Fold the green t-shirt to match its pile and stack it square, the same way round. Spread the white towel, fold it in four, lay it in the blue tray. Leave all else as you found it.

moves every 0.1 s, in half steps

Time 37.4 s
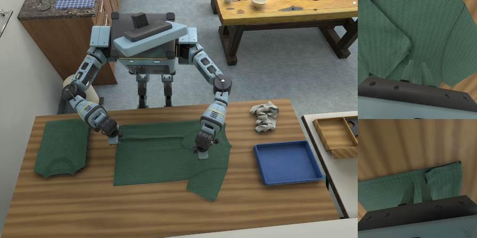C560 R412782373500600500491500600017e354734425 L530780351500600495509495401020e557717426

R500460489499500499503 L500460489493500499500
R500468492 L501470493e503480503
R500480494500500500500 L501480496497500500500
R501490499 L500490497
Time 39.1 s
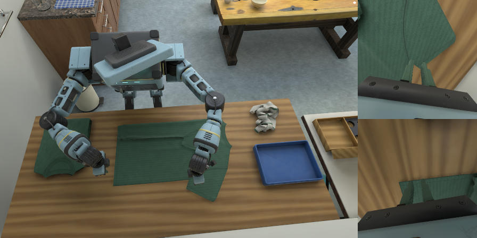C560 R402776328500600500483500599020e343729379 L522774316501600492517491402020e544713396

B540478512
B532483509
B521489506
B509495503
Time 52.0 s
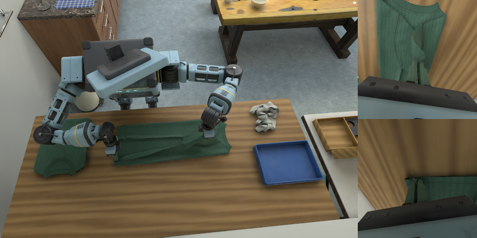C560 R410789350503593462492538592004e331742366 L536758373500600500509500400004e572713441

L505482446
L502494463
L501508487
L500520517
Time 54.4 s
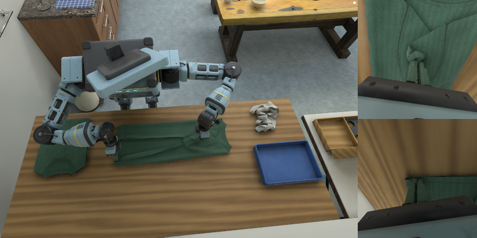C560 R410789350503593463492538592004e331742366 L535785385500600500509500400004e573718451

L501472496
L501456490
L501444484
L501440479
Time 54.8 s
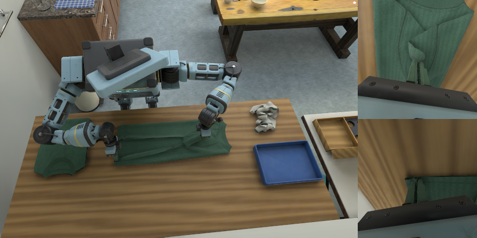C560 R410789350503593462492538592004e331742366 L535775382500600500509500400004e573717450

L503440472
L504444467
L502446463
Re500500500 L502450458e495478459
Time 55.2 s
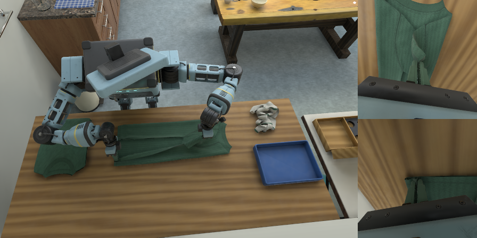C560 R410789350503593462492538592004e331742366 L536762375500600500509500400004e572714444

L504456453
L506460448
L506466445
L506472442
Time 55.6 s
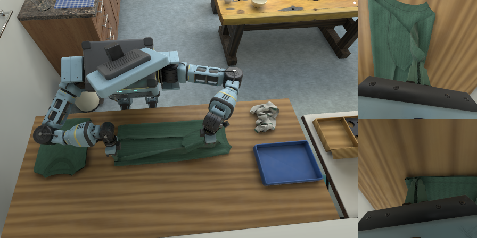C560 R410789350503593462492538592004e331742366 L537754363500600500509500400004e570710433

L505478438
L505486438
L506488436
L506488433e477482447
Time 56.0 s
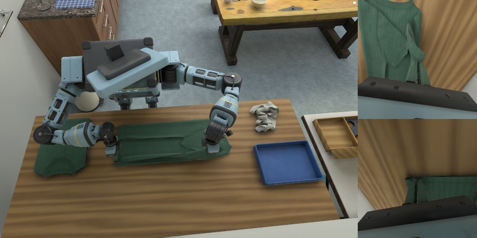C560 R410789350503593462492538592004e331742366 L538750349499600500509500400004e567707421

L505492443
L501500484
L497510528
L496516555
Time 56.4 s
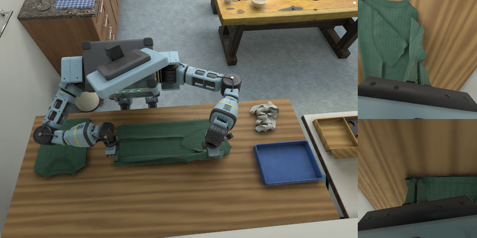C560 R410789350503593463492538592004e331742366 L538751348500600500509500400004e565706418

R500500500 L495518562
L495522562
L494526561
L494532558
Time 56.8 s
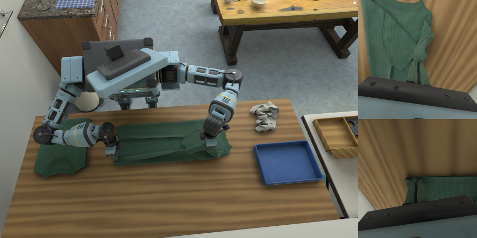C560 R410789350503593463492538592004e331742366 L537756362500600500509500400004e570710430

L495536557
L496538552
L496542550
L496546547
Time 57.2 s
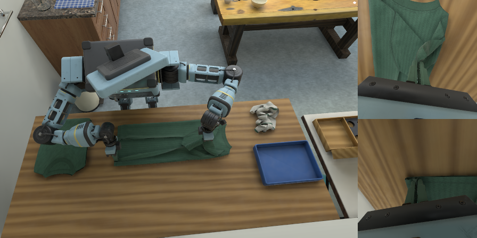C560 R410789350503593463492538592004e331742366 L536764372500600500509500400004e572714440

L495548545
L496550541
L498554537
L498556531
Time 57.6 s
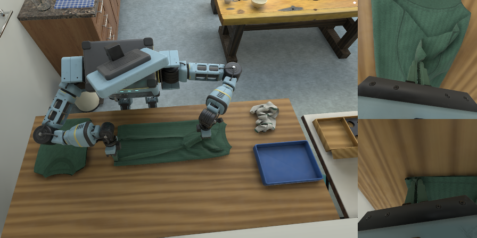C560 R410789350503593463492538592004e331742366 L535776381500600500509500400004e573717449

L497556525
L497544517
L499526510
L500512503
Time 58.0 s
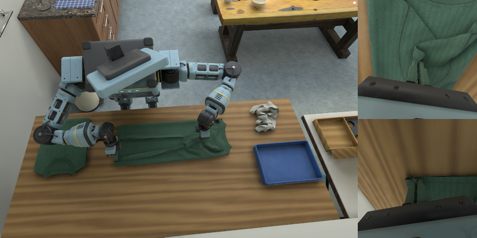C560 R410789350503593463492538592004e331742366 L535786385500600500509500400004e573718452

L500504500
hold
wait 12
L497496503
L494492506
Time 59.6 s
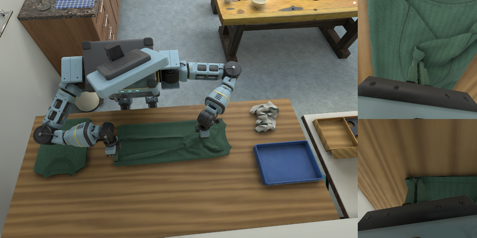C560 R410789350503593463492538592004e331742366 L535785385500600500509500400004e573718452

L489490509
L486492511
L483498514
L483502514
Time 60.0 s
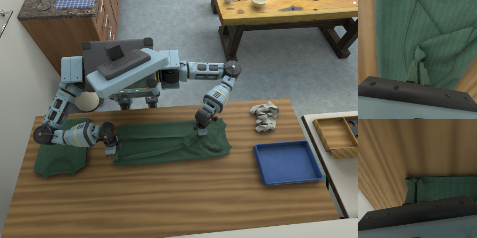C560 R410789350503593463492538592004e331742366 L531784388500600500509500400004e572718453

L486506511
L493506507
L497504503
hold
hold
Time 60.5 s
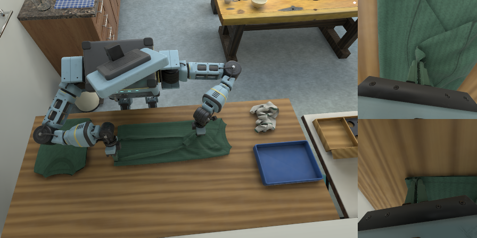C560 R410789350503593463492538592004e331742366 L530785389500600500509500400004e572718453

hold
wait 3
R500498503504500501512 L500498503500500500512
R499498507508500500522 L500498506500500500522
R500498511513500501500 L500498511
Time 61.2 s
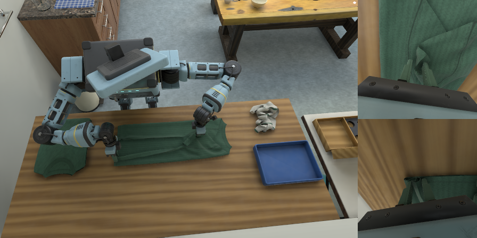C560 R410789351503594465492535593024e331742366 L530785390500600500509500400026e572718454

R499498516516500501500 L499498516
R500496511514500500500 L499498513
R499498507510500501500 L499500507
hold
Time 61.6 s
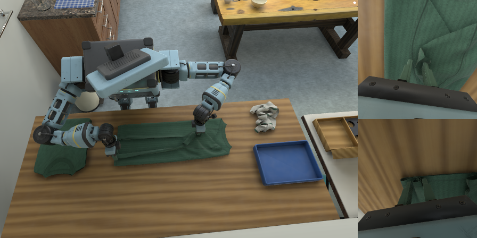C560 R410788353502597475492525596026e332741366 L530784393500600500509500400026e572718456

R500498500503500500500
hold
R500500500
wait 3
R500502500
